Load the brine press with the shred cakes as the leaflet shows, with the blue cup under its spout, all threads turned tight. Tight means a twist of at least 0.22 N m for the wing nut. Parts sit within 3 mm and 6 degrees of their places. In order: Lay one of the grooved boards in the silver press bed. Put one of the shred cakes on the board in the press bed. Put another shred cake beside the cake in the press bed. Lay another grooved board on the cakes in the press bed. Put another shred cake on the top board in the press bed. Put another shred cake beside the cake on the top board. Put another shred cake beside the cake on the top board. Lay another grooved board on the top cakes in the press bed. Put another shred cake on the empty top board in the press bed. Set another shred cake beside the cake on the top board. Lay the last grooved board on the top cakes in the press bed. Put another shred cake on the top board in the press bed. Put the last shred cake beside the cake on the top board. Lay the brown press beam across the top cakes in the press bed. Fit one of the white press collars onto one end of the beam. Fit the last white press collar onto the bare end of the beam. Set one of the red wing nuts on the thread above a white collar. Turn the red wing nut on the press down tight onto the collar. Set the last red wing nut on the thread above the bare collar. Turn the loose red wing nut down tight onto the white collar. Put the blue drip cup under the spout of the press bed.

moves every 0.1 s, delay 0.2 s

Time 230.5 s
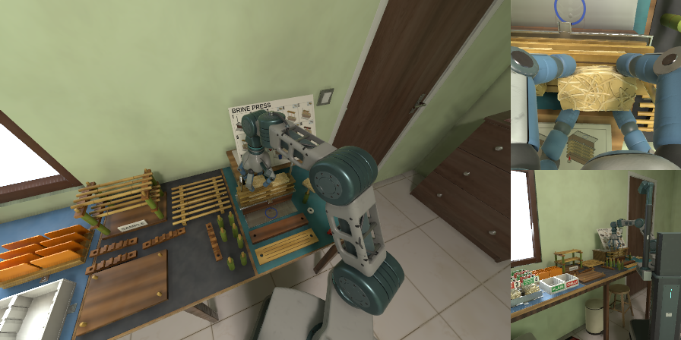C546 R500635365500600500407500537063t500459657i542500658m500542658r459500658e543564308 E525545

R501511500
R501506500
hold
hold
hold
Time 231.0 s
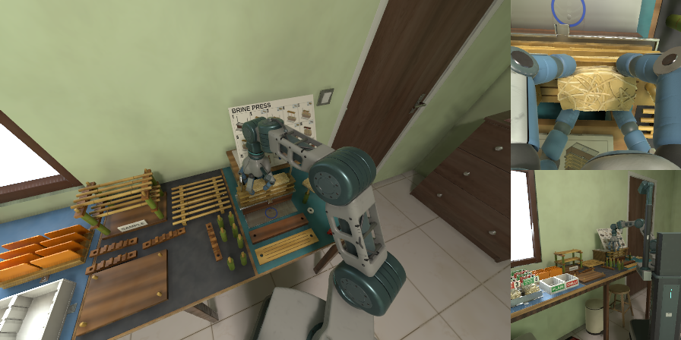C546 R500640365500600500407500537063t500459657i542500658m500542658r459500658e543565308 E525545

hold
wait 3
R500500500t500501500i497500500r502500500
Rt500497500i502500500m500502500r498500500
Rt500491500i508500500m500508500r492500500
Rt500490500i509500500m500510500r490500500
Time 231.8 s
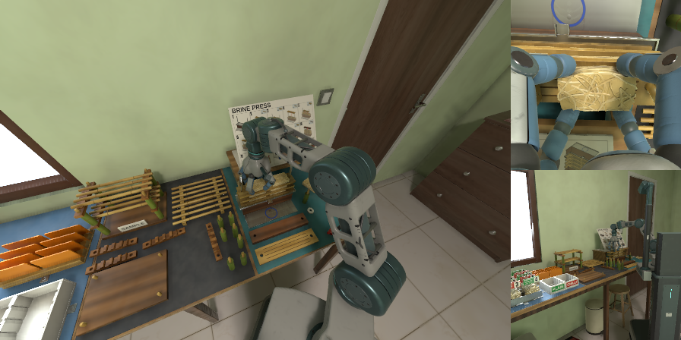C546 R500640366500600500407500537068t500456658i544500658m500543658r457500658e543565308 E525545

Rt500492500i508500499m500509499r491500499
Rm500505499
Rt500499500i502500500r498500500
hold
Rm500499500r501500500
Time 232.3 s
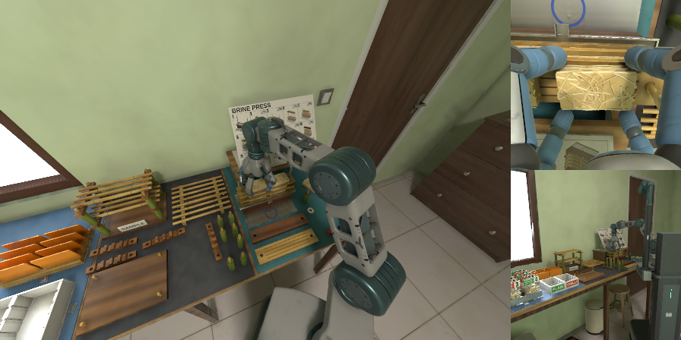C546 R500640366500600500407500537086t500447658i553500658m500553657r447500657e543565308 E525545

hold
hold
R500488500t500495500i505500499m500505500r495500500
R500474499r495500500
R501458498
R503450496
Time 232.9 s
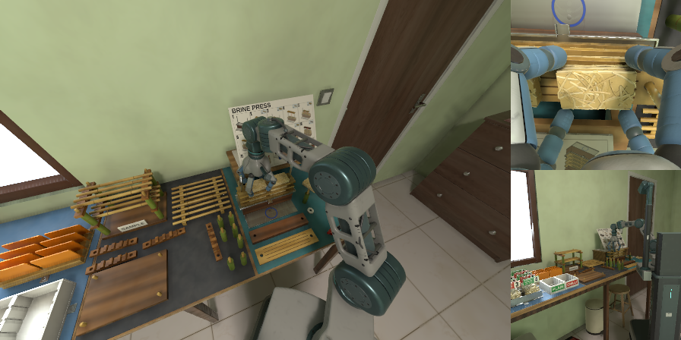C546 R500636365500600500407500537089t500445658i555500658m500554657r446500657e543564308 E525545

R507457488
R513473478
R521497466500501500500
R526516458
R527527454
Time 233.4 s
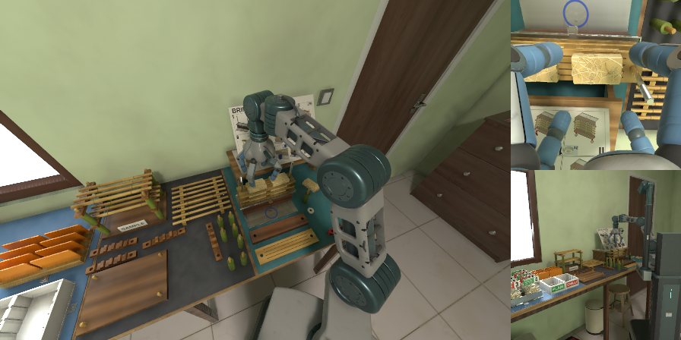C546 R506618356500600500407500538095t500443658i557500657m500557657r443500657e550558299 E525545

R527531453499501500500
R528533454
R528533454499501500500
R528533453
R528532453499501500500
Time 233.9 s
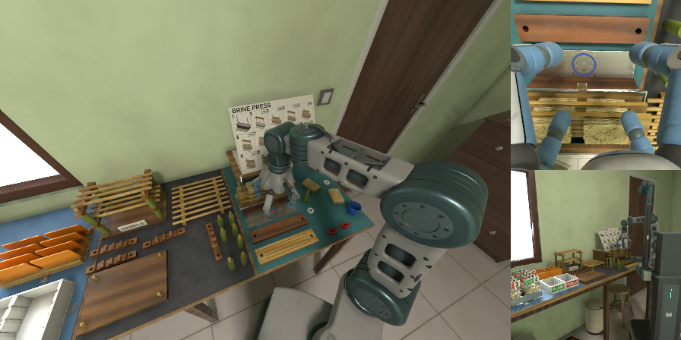C546 R519633334500600501408499539095t500443658i558500657m500557657r443500657e568553279 E525545

R527532455
R526530458499501500500
R520523467
R513515478
R506508489
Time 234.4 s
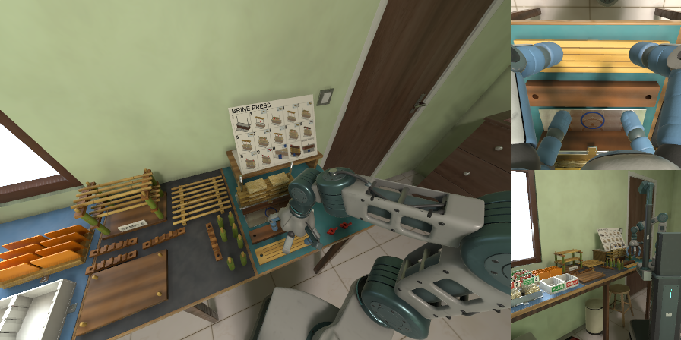C546 R533650311500600501409499541095t500443658i558500657m500557657r443500657e581552266 E525545

hold
hold
hold
R498507506
R496516513
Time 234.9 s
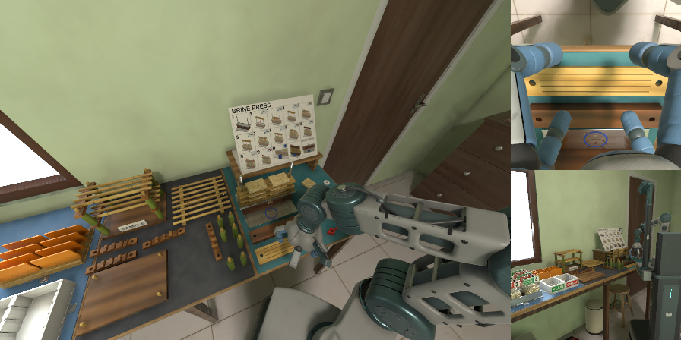C546 R536653307500600500409500541095t500443658i558500657m500557657r443500657e583552264 E525545

R493524520
R492528522
R493526517
R496522511e485507517
R499518504
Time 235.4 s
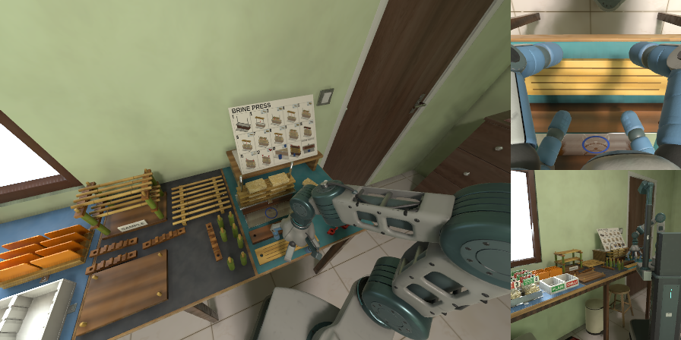C546 R532665315500600499409500541095t500443658i558500657m500557657r443500657e571553276 E525545

R500515501
R500513500
R500512500
R500507500
R500502500
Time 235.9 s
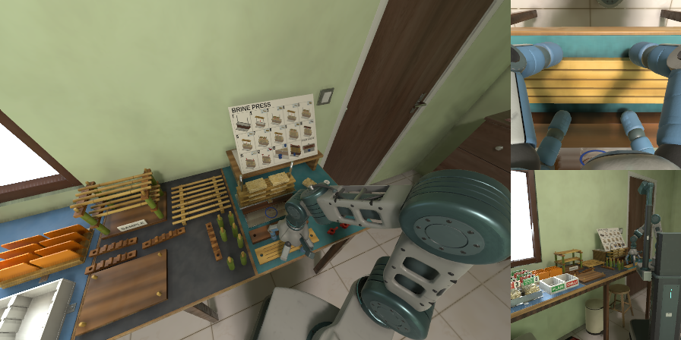C546 R532672317500600500409500541095t500443658i558500657m500557657r443500657e566554281 E525545

R500500500
hold
hold
Rt500505500i495500500m500495500r505500500
hold
Rt500505500i495500500m500495500r505500500
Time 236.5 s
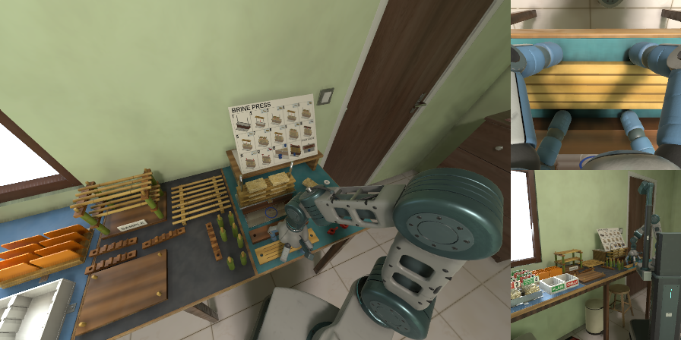C546 R532673317500600500409500541094t500443658i557500657m500557657r444500657e566555281 E525545

Rt500505500i495500500m500495500r505500500
Rt500500499i495500500m500495500r505500500
Rt500499500m500500501r501500500
Rt500507499i491500499m500491499r509500499
Rt500510499i489500499m500488498r512500498
Rt500507499i494500499m500492499r507500499
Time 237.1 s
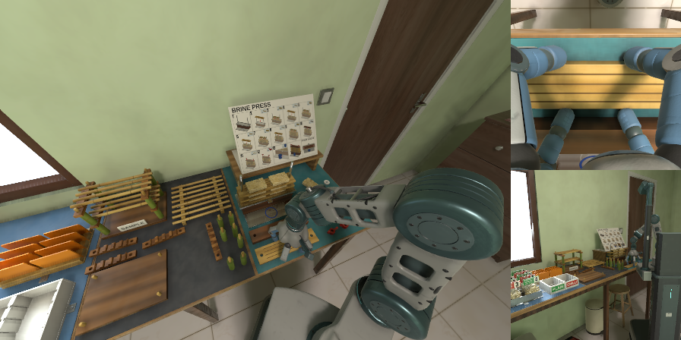C546 R532673317500600500409500541085t500447657i551500657m500551658r449500657e566555281 E525545

Rt500504499i495500499
Rt500506499i492500499m500493499r508500499
Rt500507500i491500499m500492499r509500499
Rt500508499i490500498m500490498r510500498
Rt500508499i489500498m500490498r510500498
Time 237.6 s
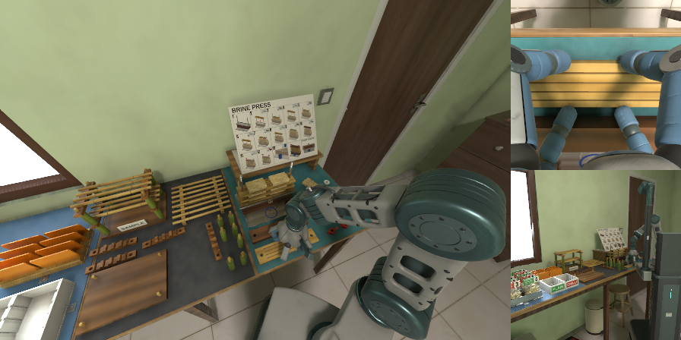C546 R532672317499600500409499541070t500455656i545500657m500544657r456500657e566554281 E525545

R500502500i488500498m500488498r512500498
R500495502t500509498i486500497m500487497r513500497
R499484505t500510498i485500497m500486497r514500497
R495468513t500511498i484500496m500484496r516500496
R491456522t500512497i482500495m500483495r517500495
R489450529
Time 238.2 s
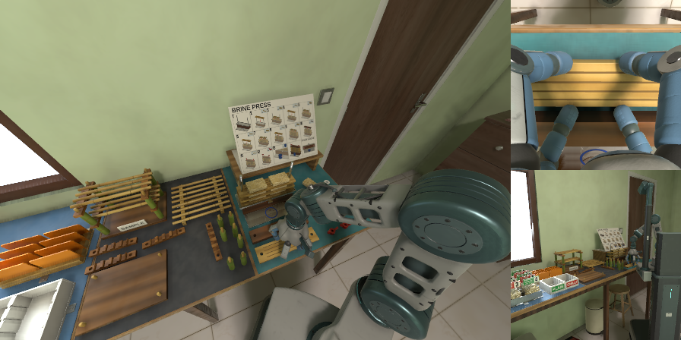C546 R531667318500600500409500541070t500455657i545500657m500544657r457500657e569553279 E525545

R488448533t500513496i480500494m500480494r520500494
R487447534t500514497i479500494m500479494r521500494
R487448534t500515496i477500493m500478493r522500493
R487448534t500516496i476500493m500477493r523500493
R487448534t500517495i475500492m500475492r525500492
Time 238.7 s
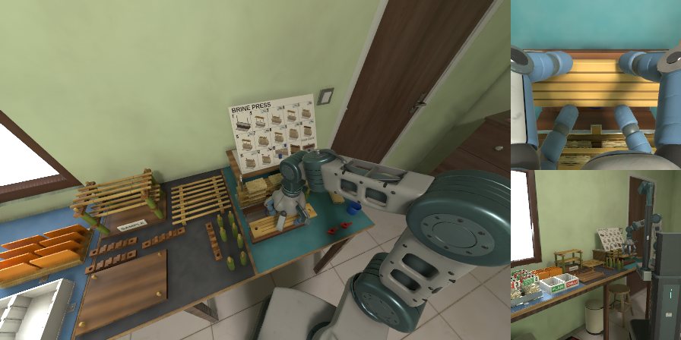C546 R525640334499600500409499541070t500455657i545500657m500544657r457500657e568553281 E525545

R486450537i474500491m500474491r526500491e481505528
R485453540t500518495i472500491m500473491r527500491e476507534
R484462544t500519494i471500490m500472490r528500490e470512540
R481473547t500520494i470500489m500471489r529500489
R483485539t500521494i469500489m500469489r530500489
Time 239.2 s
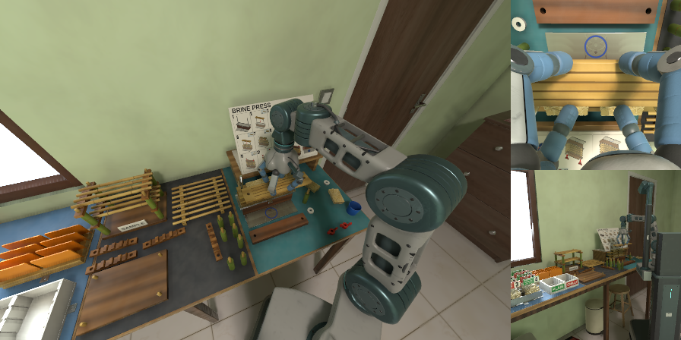C546 R517613357500600500409500541070t500455657i545500657m500544657r457500657e556557297 E525545

R489494528t500522493i468500488m500468488r532500488
R496499515i467500487m500467487r533500487
Rt500523493i465500487m500466487r534500487
Rt500524492i464500486m500465486r535500486
Rt500525492i463500485m500464485r536500485
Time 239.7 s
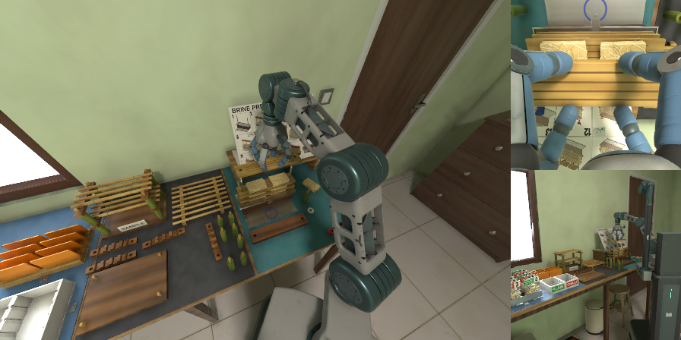C546 R512609369500600499409500541070t500455657i545500657m500544657r457500657e546562308 E525545

Rt500526491i462500484m500463484r537500484
R500501500i461500484m500462484r538500484
R499508502500499500500t500527491i460500483m500461483r539500483
R499516503t500528490i459500482m500460482r540500482
R499517502t500529489i458500481m500459481r541500481
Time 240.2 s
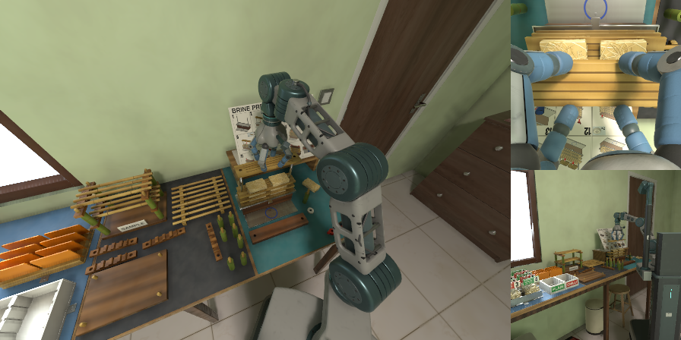C546 R512609369500600500409500541069t500455657i545500657m500544657r457500657e546562308 E525545

R500511501i457500480m500457480r542500480
R500505500
hold
hold
hold
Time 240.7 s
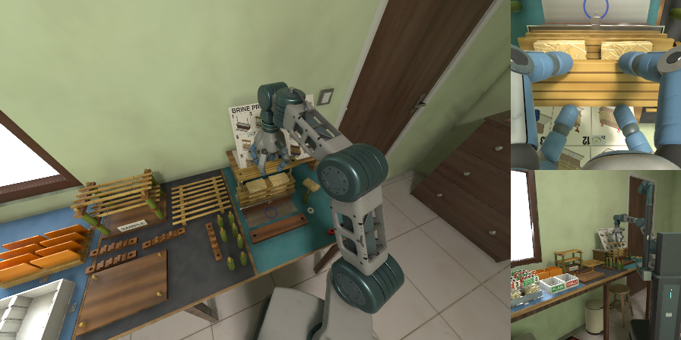C546 R511616370500600500408500540069t500455657i545500657m500544657r457500657e547563308 E525545

R500508500
R500518500
R500525500
R500527500
R500526500
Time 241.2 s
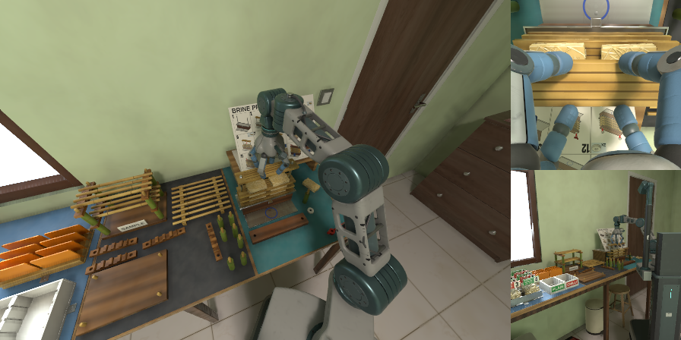C546 R511622370500600500408500540069t500455657i545500657m500544657r457500657e548564308 E525545

R500523499
R500516499
R500509500
R500504500
hold
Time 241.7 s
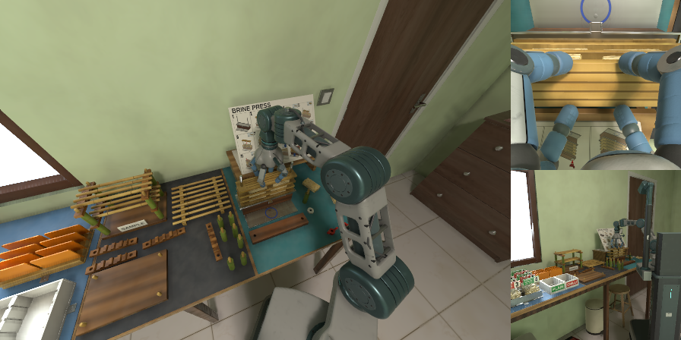C546 R511633370500600500408500540069t500455657i545500657m500544657r457500657e549565309 E525545

hold
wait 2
Rm500458480
Rt500520493i468500488m500469488r531500488
Rt500502499i492500498m500493498r507500498
Rt500489501i510500501m500511501r488500501
